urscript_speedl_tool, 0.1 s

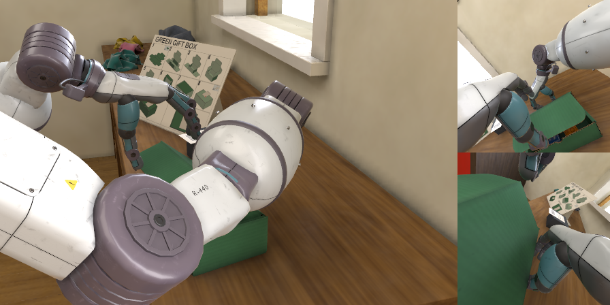R 24 476 908, -1 100 0, -40 -1 91, 50, tips 21 23 153, 29 93 154, 6 93 155. L -119 325 833, 27 95 15, -82 31 -47, 100, tips 22 2 153, 30 -118 155, 5 -118 155. Base. Camera 535, 0 38 93, 100 1 0

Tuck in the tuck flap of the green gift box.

speedl(in_tool([0.000, 0.000, 0.000, 0.00, 0.00, 0.00]), a=5) # right
rq_move(147) # right
set_thumb([0.000, 0.000, 0.000]) # right
set_index([0.009, 0.009, 0.000]) # right
set_middle([0.000, 0.000, 0.000]) # right
speedl(in_tool([0.001, -0.046, 0.043, 0.00, 0.02, 0.04]), a=5) # left
rq_move(41) # left
set_thumb([0.000, 0.000, 0.000]) # left
set_index([0.000, 0.000, 0.000]) # left
set_middle([0.000, 0.000, 0.000]) # left
set_base([0.000, 0.000, 0.00])
